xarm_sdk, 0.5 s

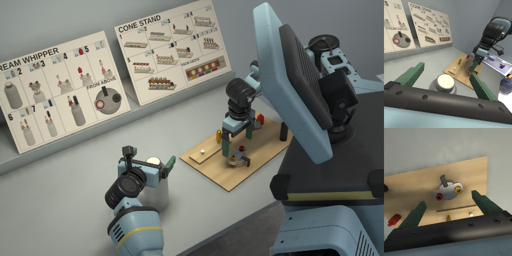R 413 -314 81, 1 1 -100, 34 94 1, 110. L 582 -46 197, 7 -97 -23, -100 -8 0, 110. Base. Camera 24 937 1227, 31 -71 -64, -92 -39 -2
right.set_servo_cartesian([413.0, -314.3, 80.8, 179.3, 0.3, 160.1])
right.set_gripper_position(850)
left.set_servo_cartesian([582.1, -46.2, 197.1, 179.4, -76.5, -85.0])
left.set_gripper_position(850)
base.move(0.0, 0.0, 0.0)

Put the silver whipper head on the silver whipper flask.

right.set_servo_cartesian([408.4, -308.7, 47.5, 179.4, 0.3, 162.9])
right.set_gripper_position(768)
left.set_servo_cartesian([581.7, -50.2, 92.2, 179.2, -76.5, -84.8])
left.set_gripper_position(822)
base.move(0.0, 0.1, 0.0)
